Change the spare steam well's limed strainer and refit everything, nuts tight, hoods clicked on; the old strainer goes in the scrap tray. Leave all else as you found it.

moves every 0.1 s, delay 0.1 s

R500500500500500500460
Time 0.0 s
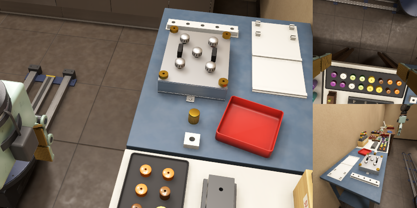C548 R441646319500600500517500598176e386484390

R502500504500500500460
R506500510500500500460
R513500521500500500460
R520500533500500500460
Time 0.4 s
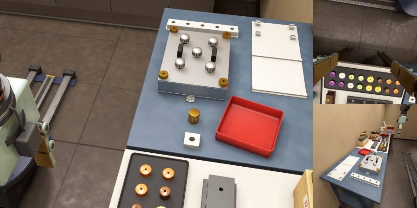C548 R442646322500600500518500598142e387483391

R525500542500500500460
R527500547500500500460
R528499548500500500460
R529499549501500500460
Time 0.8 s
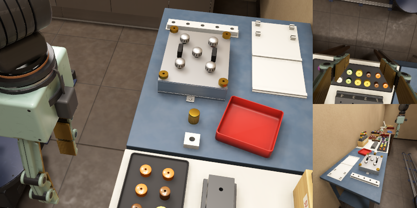C548 R453646340500600499518501598084e393480400

R529500549501500500465
R529501549
R528500549
R529499548
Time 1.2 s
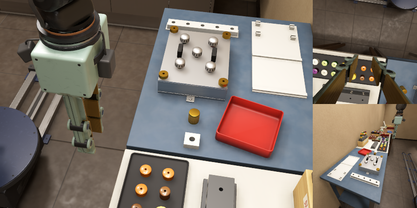C548 R465646360499600498518502598042e400477412

R529500548
R529500548
R529500549
R529500549
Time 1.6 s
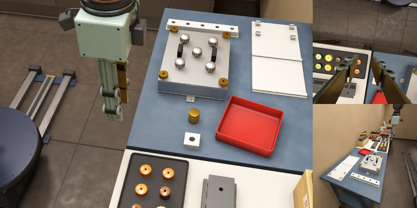C548 R477646380499600498518502598042e408476424

R529500549
R529500548
R529500548
R529500549
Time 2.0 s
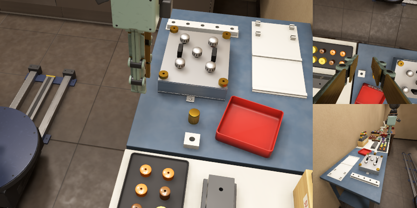C548 R489646401499600498518502598042e415477436

R529500549
R528500549
R528501548
R529501548
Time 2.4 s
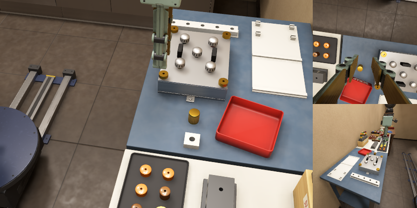C548 R502646421499600499518502598042e421478447

R529503548
R529503548
R528505548
R529506548
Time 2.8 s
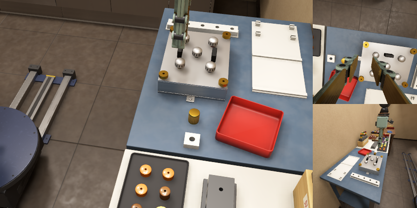C548 R514647441499600499518501598042e429482459

R527510547
R526514544
R519516532
R512517518
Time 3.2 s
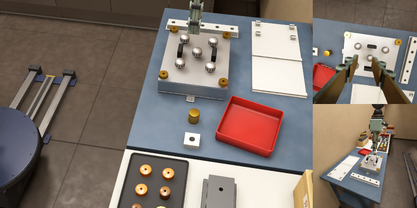C548 R525651460499600499518502598042e436489470

R504512507
hold
R500501499
hold
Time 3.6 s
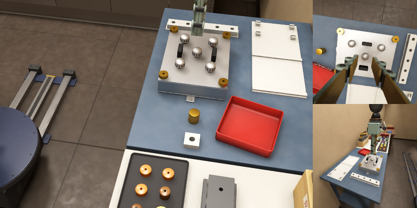C548 R527655463500600499518501598042e440492473

hold
hold
R501506500
R503515501
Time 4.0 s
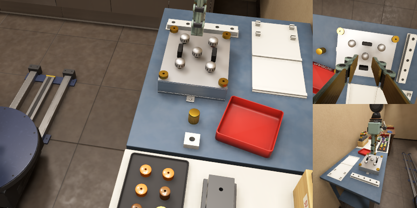C548 R527655463500600500518500598042e439492473

R503531501
R502541501
R501542500
R501535500
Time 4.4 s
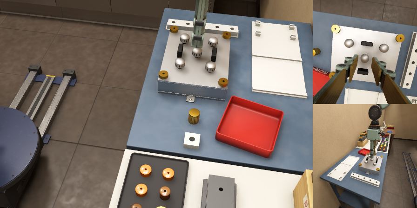C548 R528669464499600500518500598042e445499472

R500522500
R500514500
R500505500
hold
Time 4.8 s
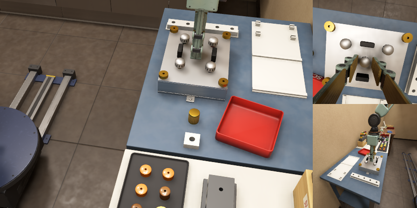C548 R528678464500600500518500598042e449506472

hold
R500500500500500500460
R500500500500500500460
R500500500500500500460
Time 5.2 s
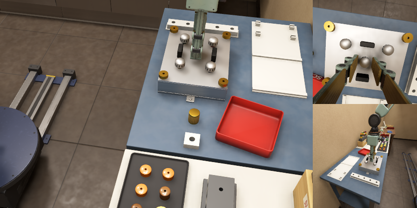C548 R528678464500600500518500598035e449506472

R500500500500500500466
R500500500
hold
hold
hold
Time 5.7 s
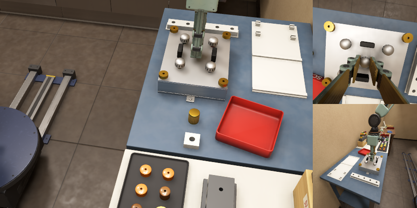C548 R528678464500600500518500598029e449506472

R500497500
R500493500
R500490500
R500487500500501500500
R500484501500505500500
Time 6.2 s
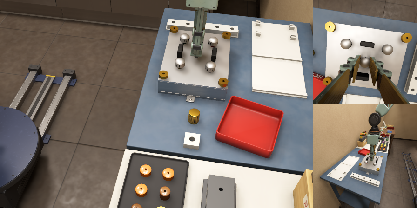C548 R528675464500600500518500598029e448505472

R500480505500511500500
R503481518500517501500
R506485531500521501500
R508492544500525501500
